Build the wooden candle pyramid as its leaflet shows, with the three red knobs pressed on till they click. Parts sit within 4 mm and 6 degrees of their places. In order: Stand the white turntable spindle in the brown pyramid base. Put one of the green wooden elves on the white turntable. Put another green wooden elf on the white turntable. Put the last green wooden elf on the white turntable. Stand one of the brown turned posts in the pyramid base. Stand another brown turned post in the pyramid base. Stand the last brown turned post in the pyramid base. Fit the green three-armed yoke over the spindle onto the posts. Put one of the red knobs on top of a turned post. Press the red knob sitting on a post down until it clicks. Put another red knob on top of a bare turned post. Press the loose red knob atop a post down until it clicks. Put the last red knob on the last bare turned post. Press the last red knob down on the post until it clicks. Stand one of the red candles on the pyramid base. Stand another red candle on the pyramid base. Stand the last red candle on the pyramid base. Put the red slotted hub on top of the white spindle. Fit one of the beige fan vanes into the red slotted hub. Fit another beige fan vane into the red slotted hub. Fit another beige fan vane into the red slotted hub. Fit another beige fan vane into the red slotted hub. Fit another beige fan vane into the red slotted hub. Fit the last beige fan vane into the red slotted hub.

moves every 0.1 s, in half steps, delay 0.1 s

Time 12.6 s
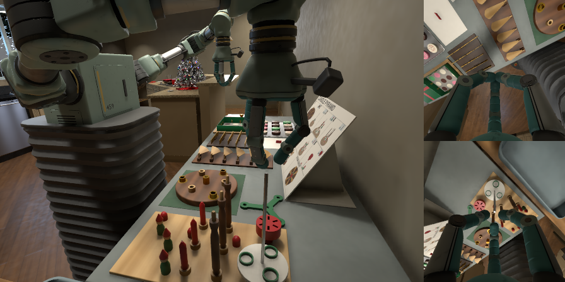C518 R519532330500600500400500508020t500482647i515509647m485509647e448482331 L513518495500600500474500404000t500510643i506498643m494498643e480473556

Li507495504m493495504
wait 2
Li501499500m499499500
R498498498 L494496500
hold
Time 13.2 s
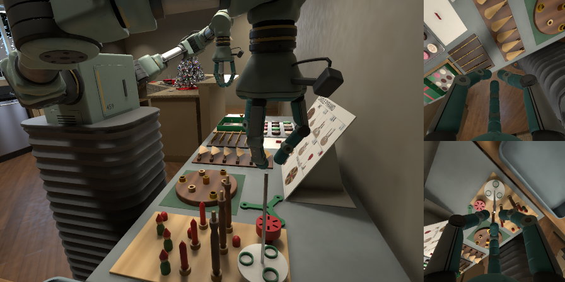C518 R519532330500600500400500508020t500482647i515509647m485509647e448482331 L513518495500600500474500404013t500515647i513493647m487493647e480473556

hold
L496496500
hold
hold
R496514500498500500500
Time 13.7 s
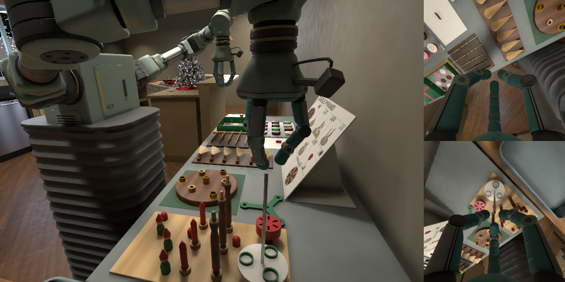C518 R519532330500600500400500508020t500482647i515509647m485509647e448482331 L513518495500600500474500404014t500515647i513492647m487492647e480473556

R496534500
R494560500
R496576500
R496584500
